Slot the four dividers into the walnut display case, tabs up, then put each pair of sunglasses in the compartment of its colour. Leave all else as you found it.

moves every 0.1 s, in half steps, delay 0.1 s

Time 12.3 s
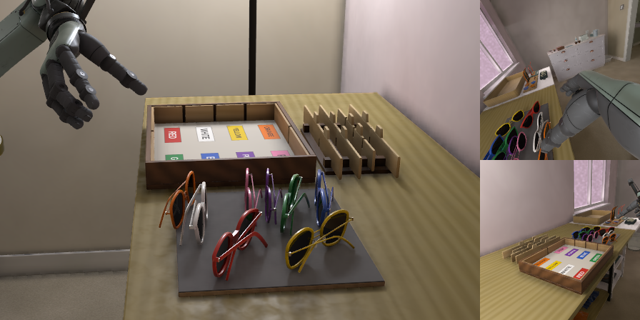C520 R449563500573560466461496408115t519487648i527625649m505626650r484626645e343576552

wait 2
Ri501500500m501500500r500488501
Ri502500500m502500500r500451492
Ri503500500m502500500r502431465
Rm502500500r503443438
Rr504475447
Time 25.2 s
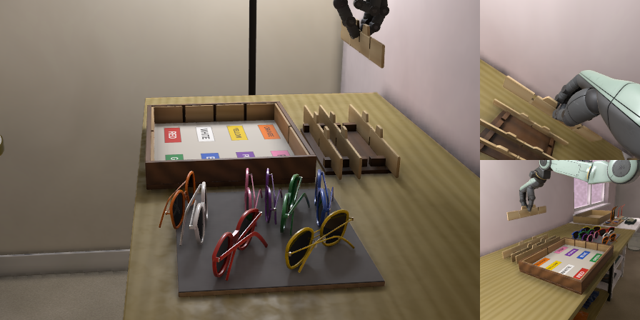C520 R556550584512599501599488511001t520547649i531566650m508567650r486552567e435513566

R463514496500478500500
R453518495500470500500
R445524495499464502500t502510497i498493498
R444522497499462502500
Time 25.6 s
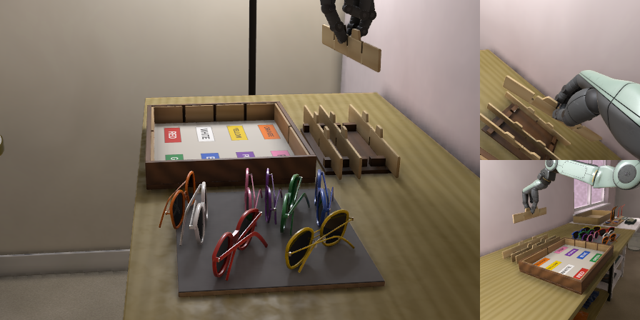C520 R547553584512599503595488529001t520547649i531566650m508567650r486552567e429520562

R444524497499462502500
R443524494499462502500
R442524496501464503500
R442524496501464504500
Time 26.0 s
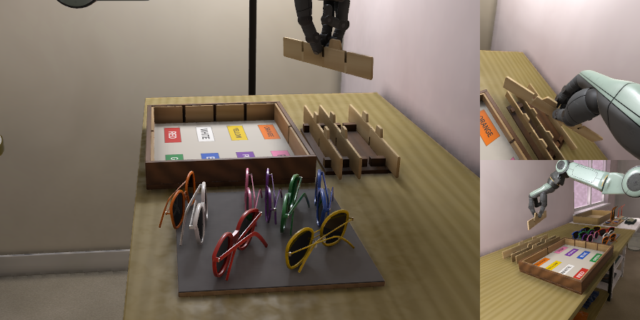C520 R535559583511599505582488555001t520546649i530566651m508567650r486552567e422525557

R444524497499462504500
R445522495499462502500
R442524496501462503500
R442524496501462504500
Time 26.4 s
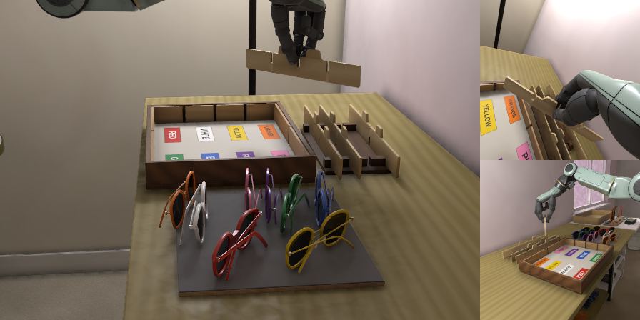C520 R522564582508599507564490576001t520546649i530566651m508567650r486552567e418529554

R445524495499462504500
R444524497499462502500
R444524497499462502500
R444524497499462502500
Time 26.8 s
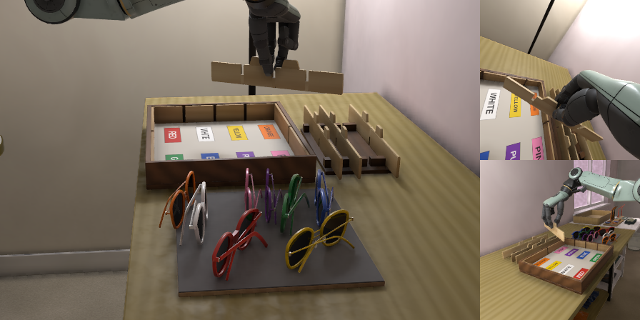C520 R509569581505600508539490591001t520546649i530566651m508567650r486552567e415530553

R442524496499462504500
R442524496499464504500
R444524497499464504500
R444526497499462504500
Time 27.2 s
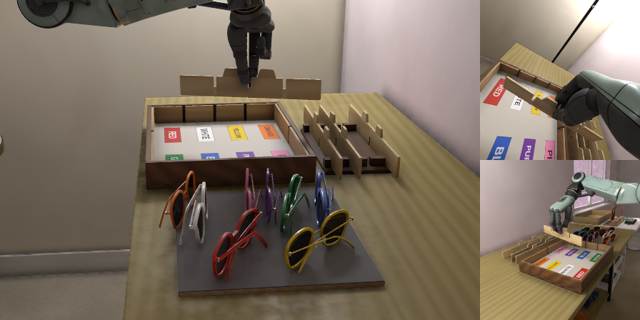C520 R498574581502600509516491598001t520546649i530566651m508567650r486552567e413532552

R448530498499464502500
R454536498499470502500
R472538497499482502500
R490536499
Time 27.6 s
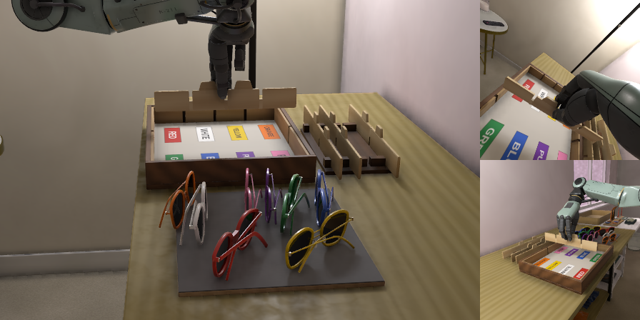C520 R487581580499600508490492599001t520546649i530566651m508567650r486552567e410533553

R498522499499498502500
hold
R502498501
hold
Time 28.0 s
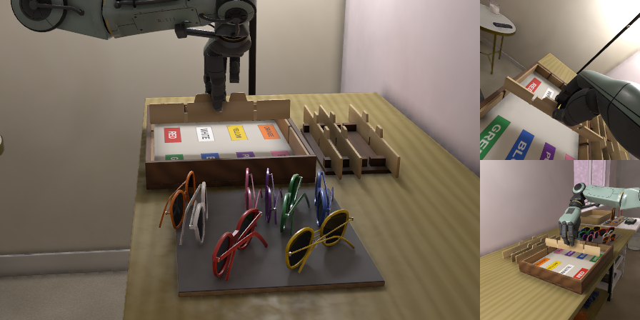C520 R485586580498600508486492599001t520546649i530566651m508567650r486552567e410533553

hold
R503504499499502502500
R505508497499504504500
R503506497
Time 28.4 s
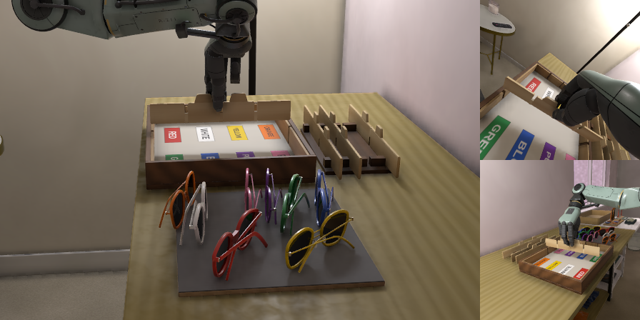C520 R486587580497600507488492599001t520546649i530566651m508567650r486552567e411533553

R501504498499500502500
R501504498
R500504500
hold
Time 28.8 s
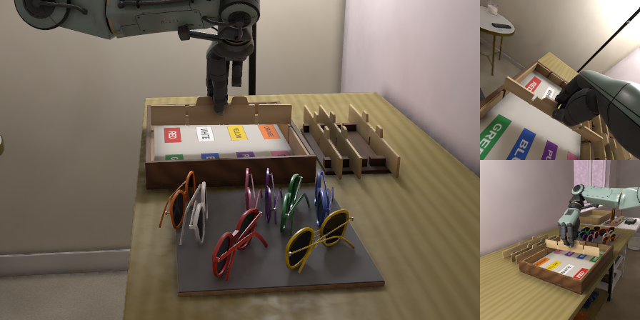C520 R486588579496600507488492599001t520546649i530566651m508567650r486552567e412532553

hold
hold
R500502500
R500504500
R500506500
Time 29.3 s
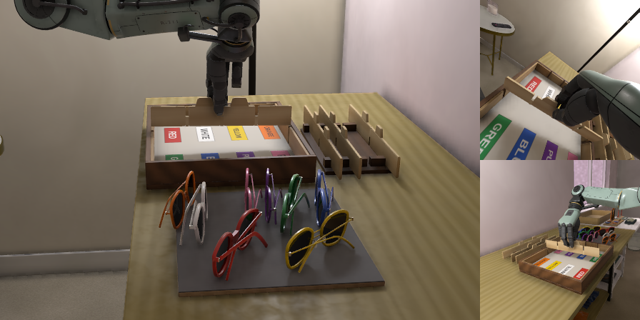C520 R486588579496600507488492599001t520546649i530566651m508567650r486552567e412532553

R500506500
R500504500498502499500
R501504503
R499506502
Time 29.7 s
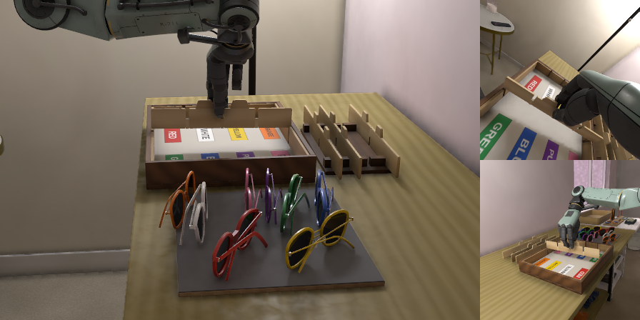C520 R486589579496600506489493599001t520546649i530566651m508567650r486552567e412532553

R500506500501500498500
R499510497503500497500
R499510497505500497500
R499506497
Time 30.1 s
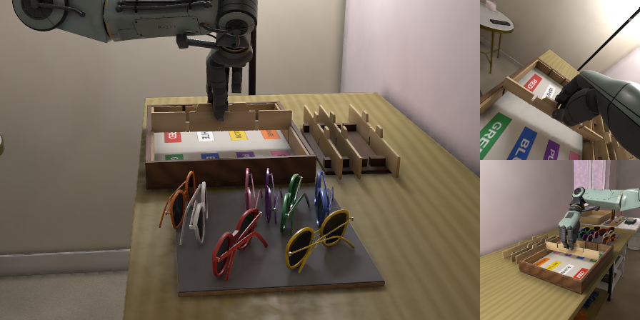C520 R486591579497600508489492599001t520546649i530566651m508567650r486552567e411533553

R500500500501500498500
hold
R500500500
hold
R500504500498500499500
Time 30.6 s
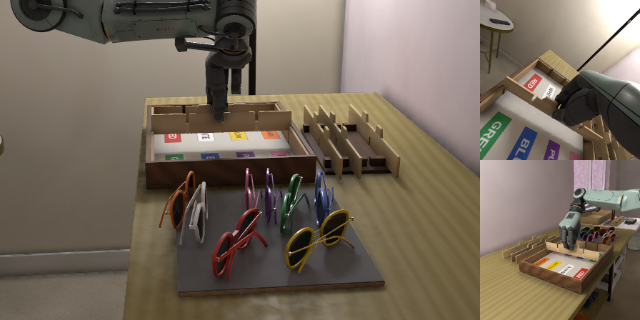C520 R486592579498600509488491599001t520546649i530566651m508567650r486552567e410533552

R500510500
R500518500497500501500
R500522500
R500524500
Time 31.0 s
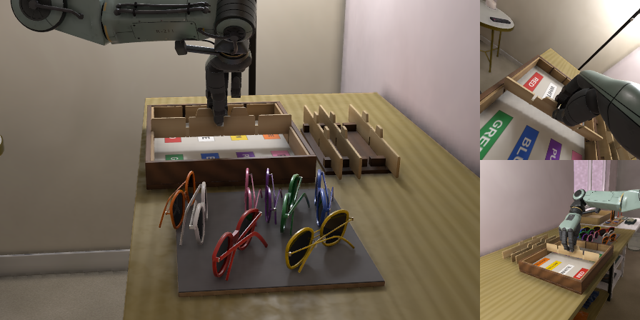C520 R486594579498600507489493599001t520546649i530566651m508567650r486552567e411533553

R500522500
R500518500
R500514500
hold
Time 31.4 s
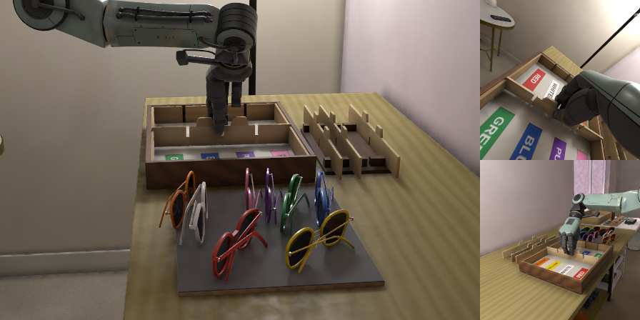C520 R486599579498600507489493599001t520546649i530566651m508567650r486552567e411532553

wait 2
Rt501505499i500497499m500498499
Rt500499500i500499500m500499500
Ri500501500m500501500
Rm500501500
Rt500500499i500501500m500502500
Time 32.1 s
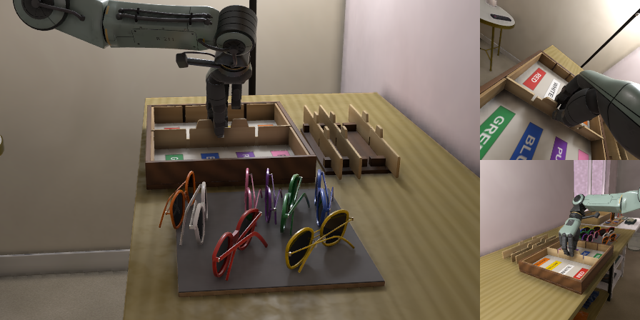C520 R486600579498600507489493599003t520544649i531567651m508567650r486552567e411532553

Rt500499500i500502500
Rt500495500i500506500m500505500r500500501
Ri500506499m500504500r500498505
Ri500503500r500499506
Rt500499500i500501500r500499506
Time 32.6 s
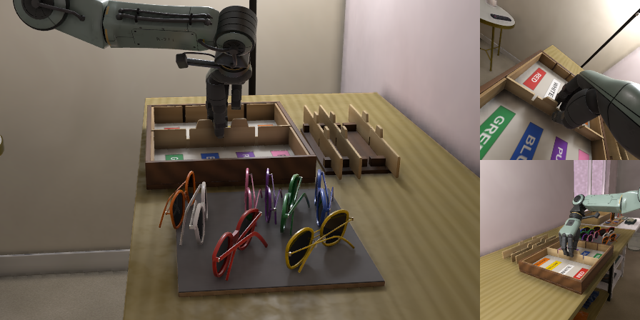C520 R486600579498600507489493599013t520540649i530573650m508572650r486551571e411532553

R500490500r501499506
R500474500r501498505
R500450500r500498504
R499426502
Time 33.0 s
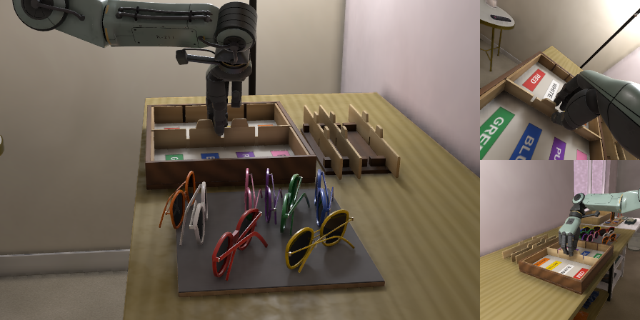C520 R486596579498600507489493599014t520540649i531573650m508573650r487549578e411533553

R500412500
R500406500
R500404500i500499500
R500406500
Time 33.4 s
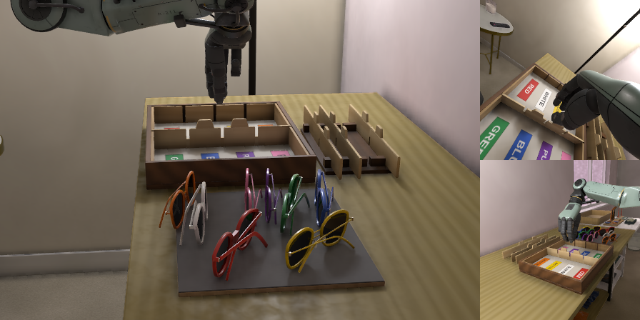C520 R486579579499600507489493599014t520540649i530573650m508573650r486548579e411533553

R502412501
R502442501
R501478503500500500500
hold
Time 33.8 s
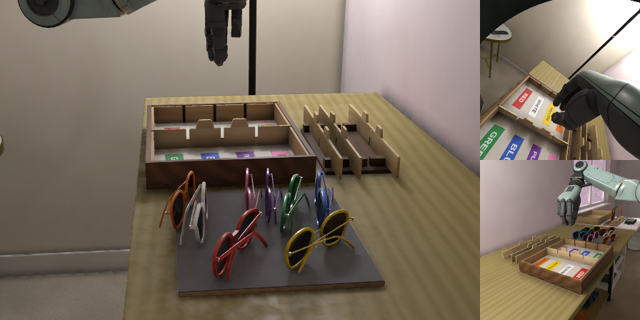C520 R486561579499600507489493599013t520540649i530572650m508573650r486548579e414531552

hold
hold
hold
R501502498
R500512500e501512498
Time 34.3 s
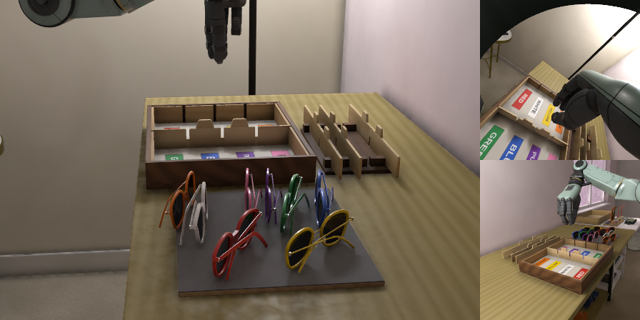C520 R486561579499600507489493599013t520540649i530572650m508573650r486548579e414531552

R500526500e500526500
R500538500e500536500
R500548500e498540499
R500548500e498542499
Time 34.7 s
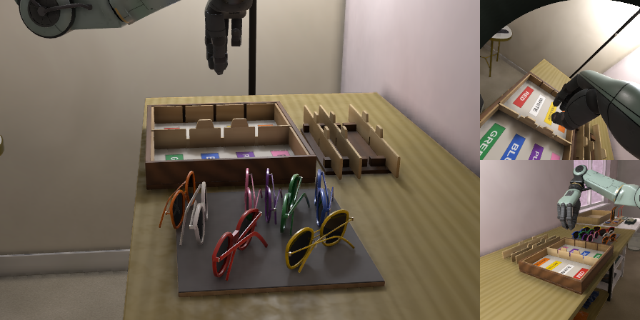C520 R486568579499600507489493599013t520540649i530572650m508573650r486548579e414536552

R500544500e500542500
R500540500e500540500
R500538500e500540500
R500538500e500540500
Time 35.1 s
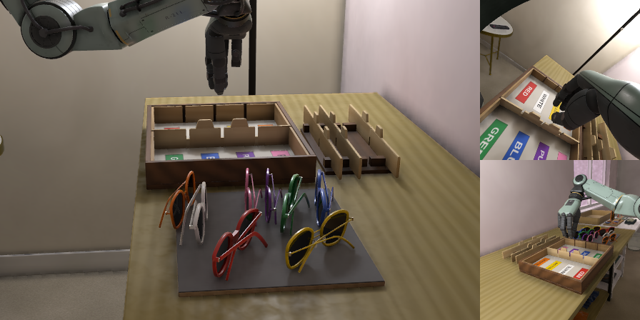C520 R486579579499600507489493599013t520540649i530572650m508573650r486548579e414547552

R500538500e500540500
R500540500e500540500
R500538500e500540500
R500538500e500540500
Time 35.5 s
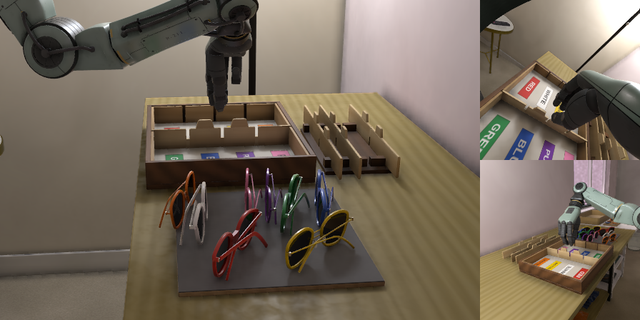C520 R486587579499600507489493599013t520540649i530572650m508573650r486548579e414554552

R500538500e500540500
R500536500e500540500
R500528500e504538499
R500514500e503524499
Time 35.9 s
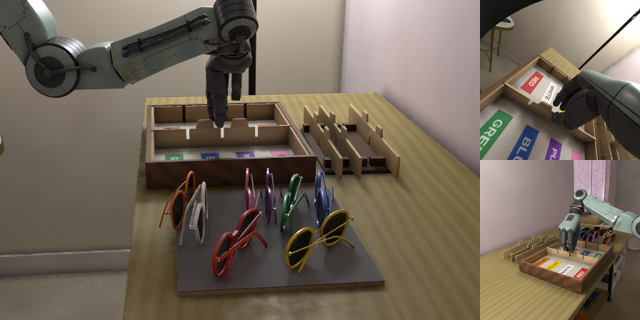C520 R486595579498600507489493599013t520540649i530572650m508573650r486548579e414563552

hold
hold
hold
hold
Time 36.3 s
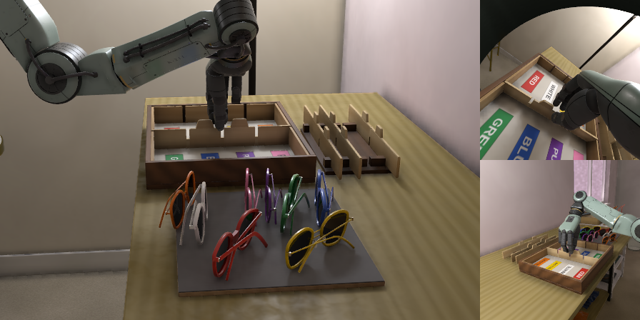C520 R486596579499600507489493599013t520540649i530572650m508573650r486548579e414566552

R500500500
R500490500501504496500
R498476499503510490500
R496462499505514485500
R498452499504518480500
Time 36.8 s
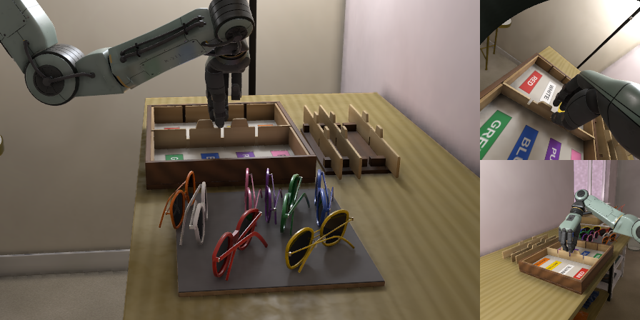C520 R486593579502600508492492599013t520540649i530572650m508573650r486548579e412567552

R512458502506524483500
R531472502506530489500
R554488503503534497500
R568500505501536503500
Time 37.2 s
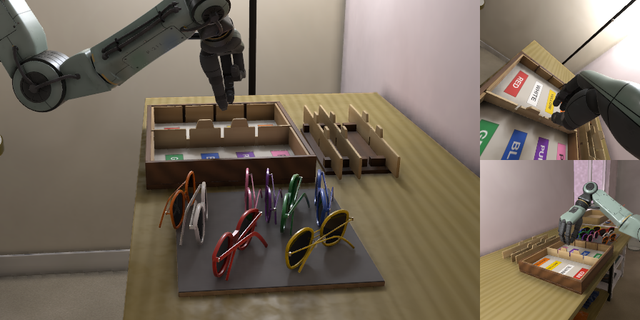C520 R491584579516598509512488599013t520540649i530572650m508573650r486548579e408569552

R574504505503536503500
R574504505503538503500
R572502505501538503500
R572502505501538503500
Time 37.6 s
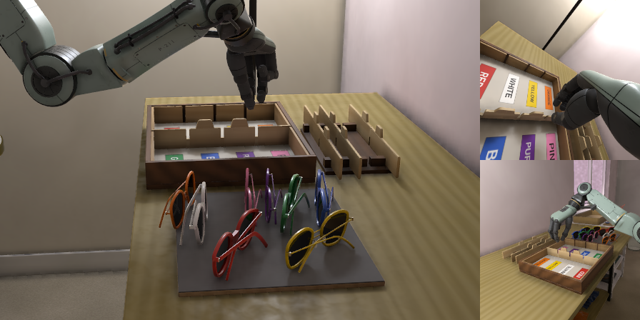C520 R507585580515599507540488591013t520540649i530572650m508573650r486548579e414566553

R574504505501538503500
R575504503501538503500
R574504505502538501500
R574502505502538501500
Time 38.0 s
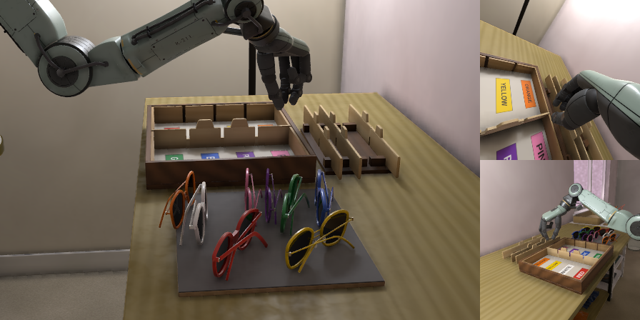C520 R522585581513599504562488578013t520540649i530572650m508573650r486548579e419562555

R572504505501538503500
R574504505501538503500
R574504505501538503500
R574502505502538501500
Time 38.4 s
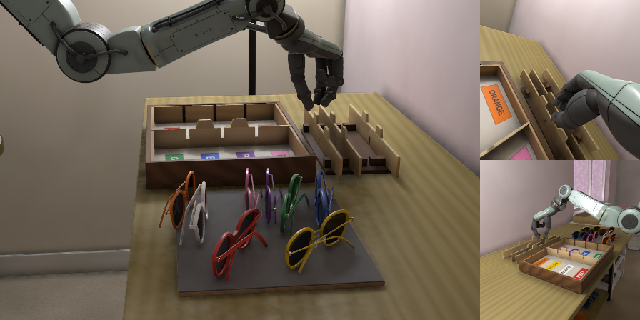C520 R540586582511599502584490554013t520540649i530572650m508573650r486548579e430554559

R574502505502538501500
R574504505501538503500
R568504505501536503500
R562502503501532503500
